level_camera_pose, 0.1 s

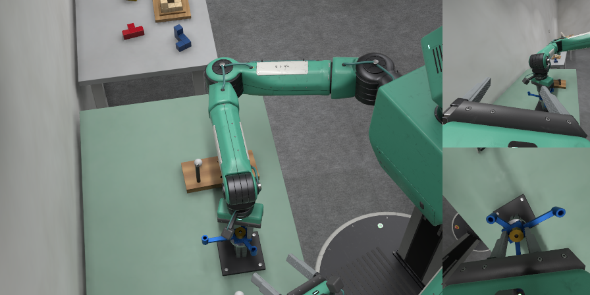R 10 1587 903, 0 100 0, -98 0 18, 37. L 82 1350 675, -69 7 72, 68 43 60, 110. Camera 2488, -2 80 60, 100 3 0
R503897476500600500402500518037 L520838419431507572568543560110

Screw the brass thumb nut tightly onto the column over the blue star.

R503897476500600500404500472037
